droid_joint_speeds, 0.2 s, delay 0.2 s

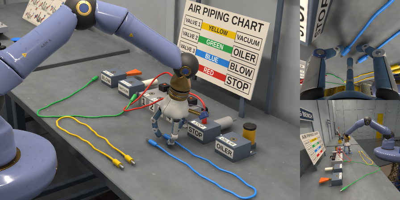R joints -30 53 -32 80 40 66 135, 567 145 20, -14 18 -97, -85 -52 3, 36, tips 0 -26 146, 23 12 146, -22 13 146. Torso joints 530. Base. Camera 273 -1147 714, 17 90 -40, 98 -18 1

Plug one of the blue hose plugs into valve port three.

[-0.01, 0.02, -0.03, 0.00, 0.03, 0.01, -0.02, 0.75, 0.000, 0.000, 0.000, 0.000, 0.000, 0.000, 0.000, 0.000, 0.000, 0.000, 0.000, 0.000, 0.00]
